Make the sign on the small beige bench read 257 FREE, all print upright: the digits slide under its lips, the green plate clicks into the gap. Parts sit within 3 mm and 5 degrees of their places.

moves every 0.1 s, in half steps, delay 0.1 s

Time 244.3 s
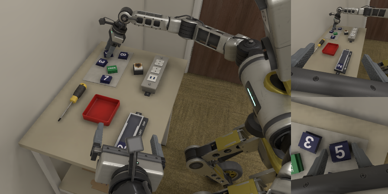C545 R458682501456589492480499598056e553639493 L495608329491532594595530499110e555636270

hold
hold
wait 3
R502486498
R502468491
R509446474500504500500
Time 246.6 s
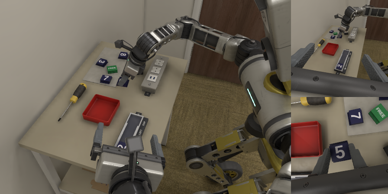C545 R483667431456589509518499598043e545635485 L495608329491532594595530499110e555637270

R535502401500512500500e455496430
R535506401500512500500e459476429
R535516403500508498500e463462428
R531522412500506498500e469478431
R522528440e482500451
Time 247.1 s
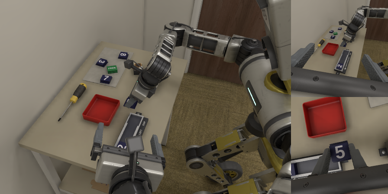C545 R492668404457589515529498596043e533630465 L495608329491532594595530499110e556636269

R512532467
R503526487498500500500
R501516496
R500510502
R500506502
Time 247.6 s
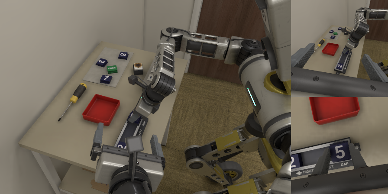C545 R495675394457589515531499595043e530632458 L495608329491532594595530499110e555636270

hold
hold
R500500500
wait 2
R500504500
R500506500
R500508500
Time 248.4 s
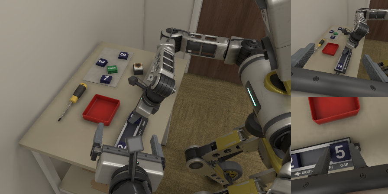C545 R495676395458589515531499595043e530633458 L495608329491532594595530499110e555636270

R500508498
R498510498
R498510500
R500506500
hold
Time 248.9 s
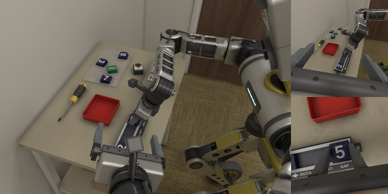C545 R495679394458589515531499595043e530634458 L495608329491532594595530499110e555636270

R500502500
hold
hold
R500502500500500500517
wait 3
R500498500496500501500
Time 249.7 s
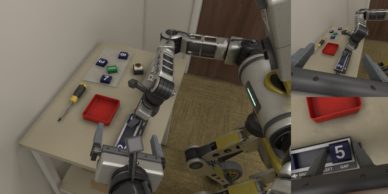C545 R495679395458589514531499595060e530634458 L495608329491532594595530499110e555636270

R499494496489498504500
R498490490483498506500
R495490485479500506500
R490494473483500506500
R488498460
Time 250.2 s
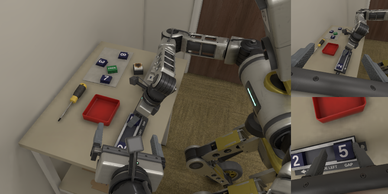C545 R494677392454589502530513595060e531635462 L495608329491532594595530499110e555636270

R485500446498500500500
R482500442
R482500442
R482500444
R484500454
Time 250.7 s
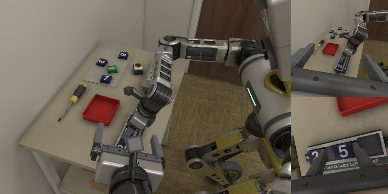C545 R490677377453588501530515594060e528636449 L495608329491532594595530499110e555636270

R489500468
R494500483
hold
hold
R500498502
R501498504
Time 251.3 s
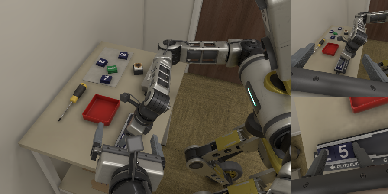C545 R488677371453588501530515594060e527636442 L495608329491532594595530499110e555636270

hold
R500500502
hold
hold
R499488504
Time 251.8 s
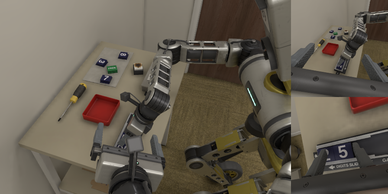C545 R488677372453588500529515594060e527635443 L495608329491532594595530499110e555636270

R497474513
R488464539502500500500
R479464566504498499497
R472474583504496499500
R470486590504496497500
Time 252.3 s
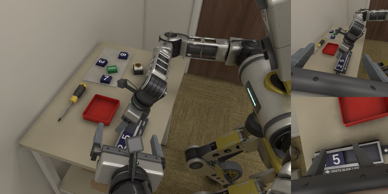C545 R485669382453588501528514595057e528632449 L495608329491532594595530499110e555636270

R469494594505498497497
R469498594505498497495
R468500592506496499500
R469502594508496498500
R470500594507496496500
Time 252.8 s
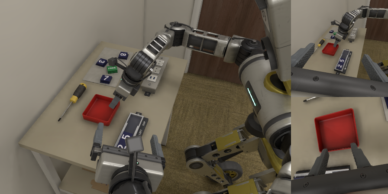C545 R476668408455589504525508596052e534631467 L495608329491532594595530499110e555636270

R469500594505496497496
R469500594506496499500e525494544
R469502594506496499500e527494541
R469502594506496499500e523498534
R468506592504498499500e523500530
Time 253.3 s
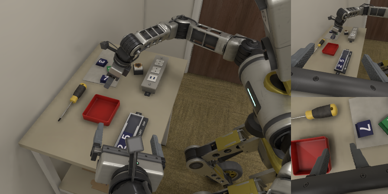C545 R467669434457590507522502598048e541631480 L495608329491532594595530499110e555637270

R471514586504498499500
R477520574
R485524548
R492522522
R497514507
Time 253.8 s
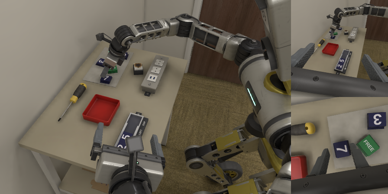C545 R461673453458590509520500598048e546632486 L495608329491532594595530499110e555636270

hold
hold
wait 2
R500508498
R498518498
R498528498
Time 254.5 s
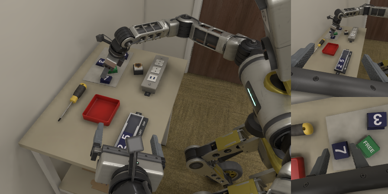C545 R461675453457590509520500598048e546633486 L495608329491532594595530499110e555636270

R500530498
R500524500
R500514500
R500506500
R500502500
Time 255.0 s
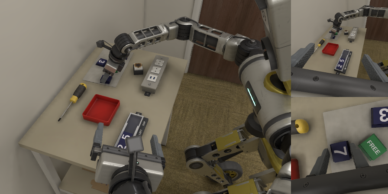C545 R461681453457590509520500598048e546636486 L495608329491532594595530499110e555636270

hold
R500500500500500500475
hold
hold
hold
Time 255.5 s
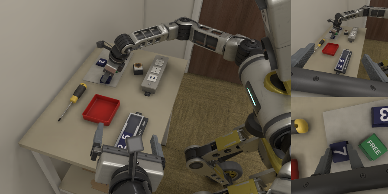C545 R461682453457590509520500598035e546636486 L495608329491532594595530499110e555636270

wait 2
R500484500
R503468495500498500500
R508454482500486500500
R516450468500474500500
R522454459500468500500
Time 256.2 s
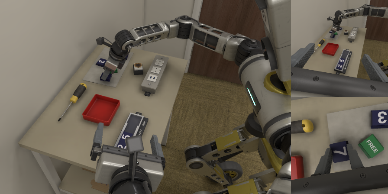C545 R462676451457590507516500599035e546634486 L495608329491532594595530499110e555636270

R527468454500466500500
R527480452500464500500
R525486452500464500500
R525490452500464500500
R527494452500464498500
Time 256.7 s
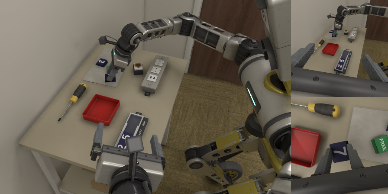C545 R468667439457590493483499599035e547631488 L495608329491532594595530499110e555636270

R525498454500464498500
R525500454500464500500
R526500456500464500500
R526500456500466500500
R526502456500466500500
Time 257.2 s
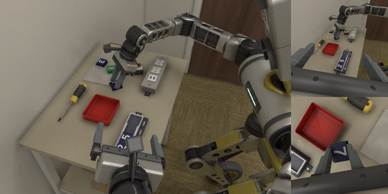C545 R476666426462590479451499587035e547632488 L495608329491532594595530499110e555636270

R526502456500464498500
R526500456500464498500
R528500455500464500500e492496491
R529500453500464500500
R531500453500464500500
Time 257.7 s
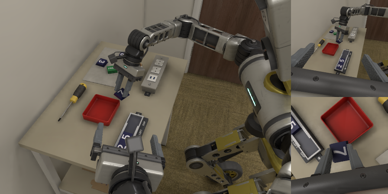C545 R483667414471590468425499566035e545632485 L495608329491532594595530499110e555636270

R533504450500464500500
R534508446500466500500
R536514439500468498500
R536522439500472498500
R528528455500482500500
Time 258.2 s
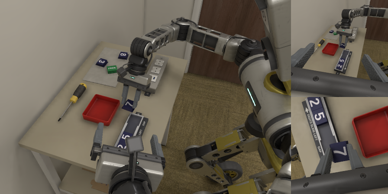C545 R492668399484590460407500537035e541634480 L495608329491532594595530499110e555636270

R516530476
R506526491
R502518498
R500510500
R500504500
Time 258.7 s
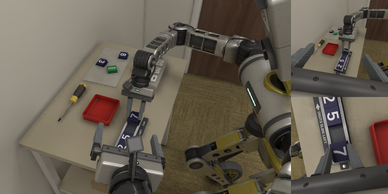C545 R496675393487590459405500530035e539637477 L495608329491532594595530499110e555636270

R500502500
hold
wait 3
R500502502
R500506502
R500508500
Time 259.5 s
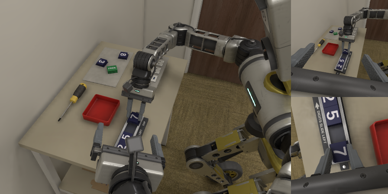C545 R496676393487590459405500530035e539638477 L495608329491532594595530499110e555636270

R500510500
R500510500
R500508500
hold
hold
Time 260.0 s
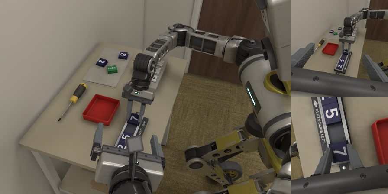C545 R496679393487590459405499530035e539639477 L495608329491532594595530499110e555636270

R496500489
R493502475
R488502460
R484502452
R488502460
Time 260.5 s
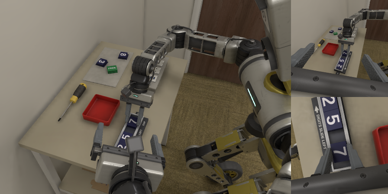C545 R495679388487590459405500530035e537639473 L495608329491532594595530499110e555636270

R493502475
R496502489
R497502496500500500512
R500500498
R500500500
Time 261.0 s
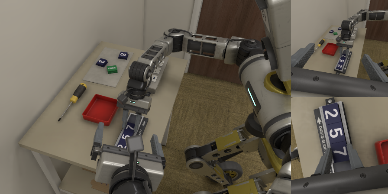C545 R493679382487590459405499530035e534639467 L495608329491532594595531499110e555636270

hold
hold
hold
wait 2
R499486504
R496472511500502500500
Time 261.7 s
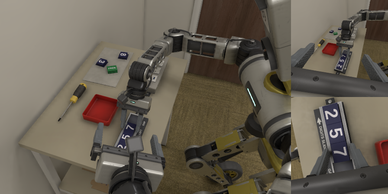C545 R493679382487590459405499530047e534639467 L495608329491532594595530499110e555636270

R489460535500510500500
R480458561500518500500
R474466581500524500500
R472480590500530500500
R470492592500532500500
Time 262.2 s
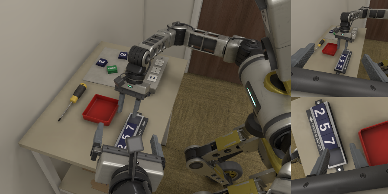C545 R489669394482590461409499542047e538634475 L495608329491532594595530499110e555636270

R470496592500534500500
R473500587500534498500e533494542
R475500585500534500500e532490538
R472500583500534500500
R472500583500534500500
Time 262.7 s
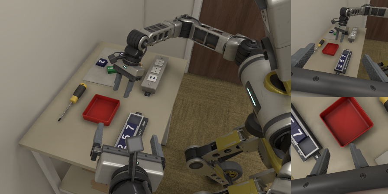C545 R481668419470590468427500568047e547633487 L495608329491532594595530499110e555637270

R473502585500534500500
R475500587500534500500
R474500591500534500500
R472500594500532500500
R471504596500532500500
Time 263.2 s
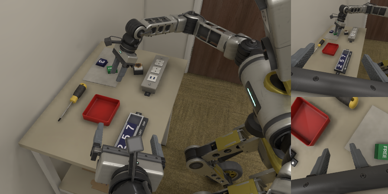C545 R474668443462590479453501588047e554633494 L495608329491532594595530499110e555636270

R470508594500528500500
R473516587502522502500
R479522576502514502500
R488524550500506500500
R493522524
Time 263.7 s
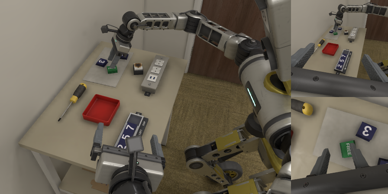C545 R466671467458590489474500596047e557634497 L495608329491532594595530499110e555636270

R497514507
hold
hold
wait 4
R498498498
hold
